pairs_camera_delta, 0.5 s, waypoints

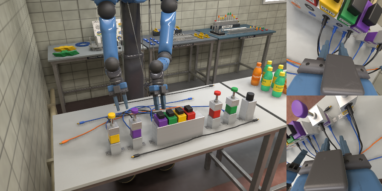R -106 61 1159, 23 97 7, -97 23 3, 34. L 94 65 1240, 11 99 1, -81 9 -57, 34. Base. Camera 1629, -2 -88 -47

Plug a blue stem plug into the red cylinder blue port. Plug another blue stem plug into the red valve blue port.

R: position x=-117 y=+0 z=+68 rotation rx=+2.4 ry=+24.4 rz=+19.5 | L: position x=+103 y=-52 z=+132 rotation rx=+3.1 ry=-27.1 rz=-18.2 | base forward=+0 left=+0 turn_left=+0.0
